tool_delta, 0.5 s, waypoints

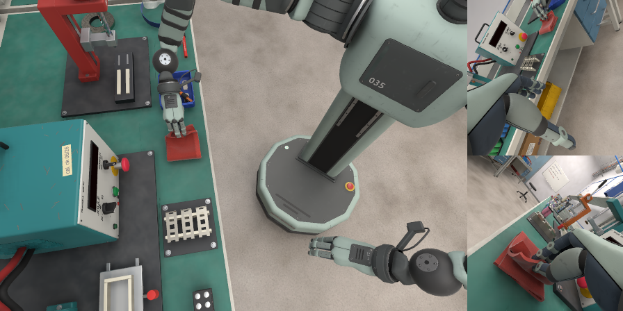R -133 716 396, 6 93 -37, 14 -37 -92, 0, tips 12 32 104, 21 42 105, 5 43 106, -8 36 47. L 248 640 58, -1 100 1, 94 1 -35, 81, tips 13 10 103, 18 -89 104, 3 -89 105, -11 -90 102. Camera 760, 3 91 41, 100 -3 0

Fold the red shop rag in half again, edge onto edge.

R500497499500500500500t506538477i492480489m498480486r500499500 L500500500
